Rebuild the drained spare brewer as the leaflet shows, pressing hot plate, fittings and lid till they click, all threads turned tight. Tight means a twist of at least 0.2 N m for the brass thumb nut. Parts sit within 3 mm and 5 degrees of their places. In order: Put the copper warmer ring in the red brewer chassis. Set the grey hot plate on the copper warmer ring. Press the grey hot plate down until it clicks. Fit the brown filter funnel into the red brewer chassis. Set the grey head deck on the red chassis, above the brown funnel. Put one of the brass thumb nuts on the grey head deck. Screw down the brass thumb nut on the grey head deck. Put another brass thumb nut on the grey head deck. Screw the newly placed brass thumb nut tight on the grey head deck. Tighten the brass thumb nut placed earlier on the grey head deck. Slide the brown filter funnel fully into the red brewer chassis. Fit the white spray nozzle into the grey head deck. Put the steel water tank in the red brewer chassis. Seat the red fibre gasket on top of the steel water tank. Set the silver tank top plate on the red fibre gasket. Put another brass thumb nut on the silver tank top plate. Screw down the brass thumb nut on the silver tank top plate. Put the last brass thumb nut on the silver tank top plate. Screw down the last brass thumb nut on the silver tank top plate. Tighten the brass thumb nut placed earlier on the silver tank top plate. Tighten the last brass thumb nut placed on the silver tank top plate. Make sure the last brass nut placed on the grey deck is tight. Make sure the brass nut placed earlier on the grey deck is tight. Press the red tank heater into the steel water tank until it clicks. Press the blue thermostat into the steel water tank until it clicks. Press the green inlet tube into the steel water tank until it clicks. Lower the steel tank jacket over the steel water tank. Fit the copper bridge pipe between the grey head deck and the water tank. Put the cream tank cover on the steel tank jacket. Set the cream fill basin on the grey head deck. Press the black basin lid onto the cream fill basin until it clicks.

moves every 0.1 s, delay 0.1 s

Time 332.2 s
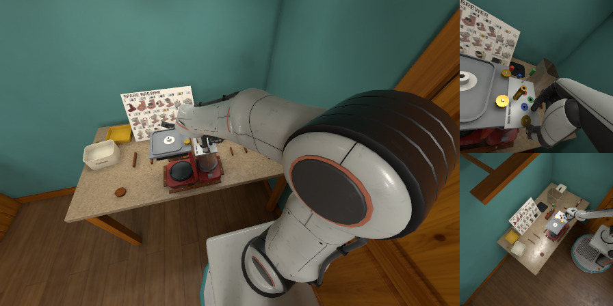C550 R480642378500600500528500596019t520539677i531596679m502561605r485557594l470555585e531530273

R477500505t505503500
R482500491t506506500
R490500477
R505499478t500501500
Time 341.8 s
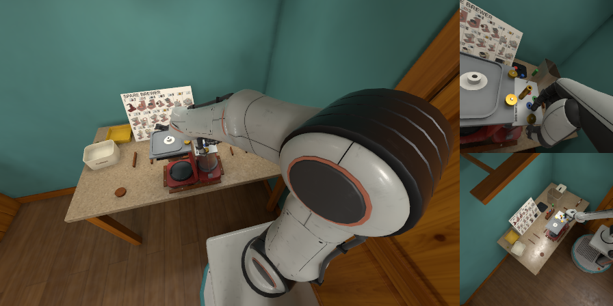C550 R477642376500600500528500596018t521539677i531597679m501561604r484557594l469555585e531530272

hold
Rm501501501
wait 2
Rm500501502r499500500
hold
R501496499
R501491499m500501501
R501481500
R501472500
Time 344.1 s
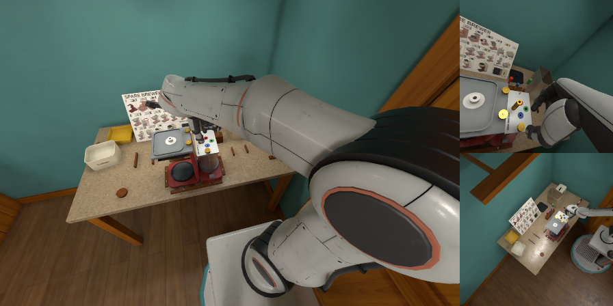C550 R476621376499600501528500596018t521539677i531596679m501561604r483557594l469555585e537530266

B522535500
B526542499
B529547499
B532551500
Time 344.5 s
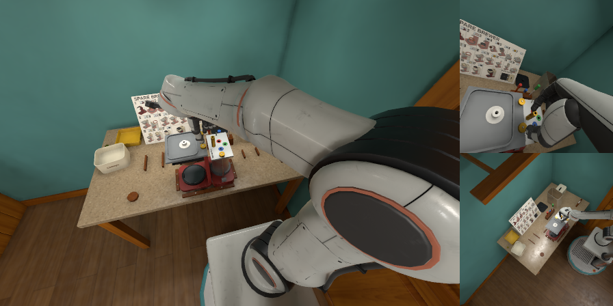C550 R476621376500600501528500596018t521539677i531596679m501561604r483557594l469555585e536530266

B534555500
B536557500
B537559500
B536558499
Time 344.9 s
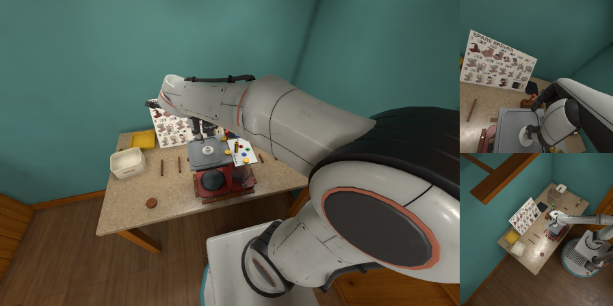C550 R477621376500600501528500596018t521539677i531596679m501561604r483557594l469555585e540530265

B535556499
B533554500
B531551500
B529546499
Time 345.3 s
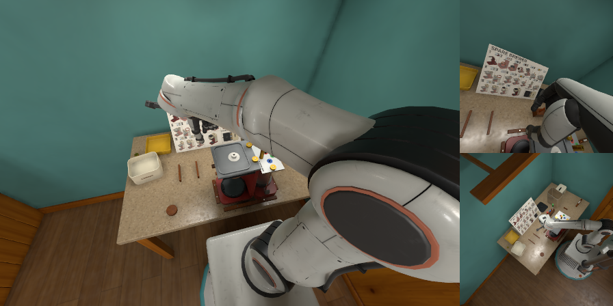C550 R477621376500600500528500596018t521539677i531596679m501561604r483557594l469555585e537530266

B525540500
B521534500
B516526500
B511518500
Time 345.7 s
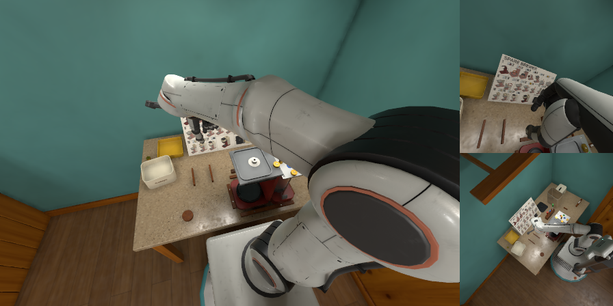C550 R477621376500600500528500596018t521539677i531596679m501561604r483557594l469555585e539530265

B506510500
hold
hold
hold
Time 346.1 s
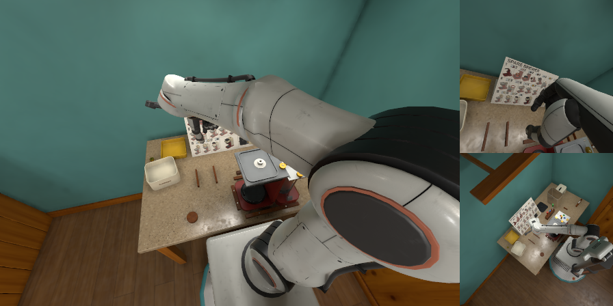C550 R477621376500600500528500596018t521539677i531596679m501561604r483557594l469555585e537530266

hold
hold
hold
R496503501t500497500i498501500
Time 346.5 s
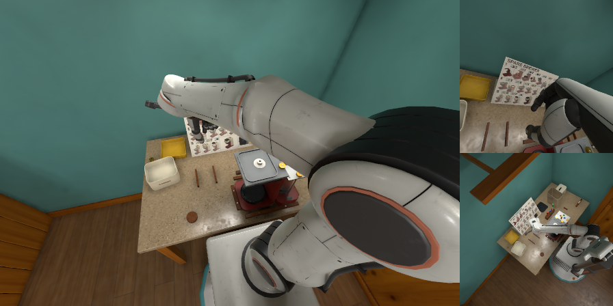C550 R477621376500600500528500596018t521539677i531596679m501561604r483557594l469555585e537530266

R490507503500499500500
R480513507500498500500i499501499
R471518510500497500500
R463524512500497500500
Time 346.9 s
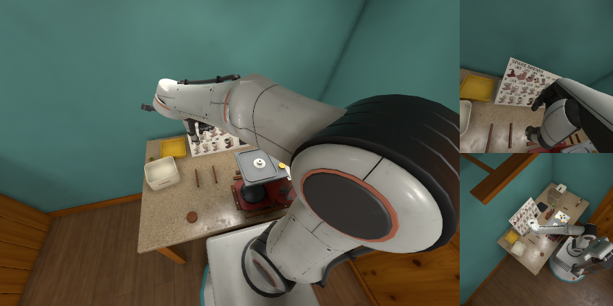C550 R470625378500600500526500597022t521536677i531597678m502561605r483557594l469555585e533530270

R459528514500497501500
R456529515501496501500
R457528514501496501500
R456528514501496501500
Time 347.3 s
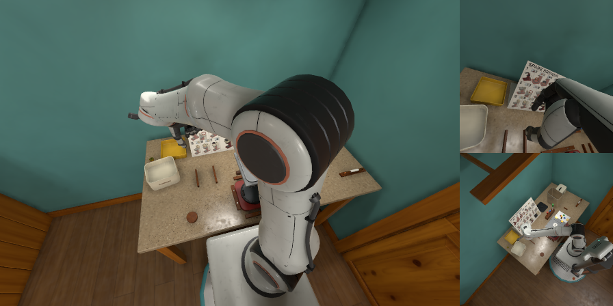C550 R452637384501600500521500598022t521536677i531598678m502561605r483557594l469555585e520532283

R456529515501496501500
R456529515501496501500
R457528514500496502500
R457527514501496502500
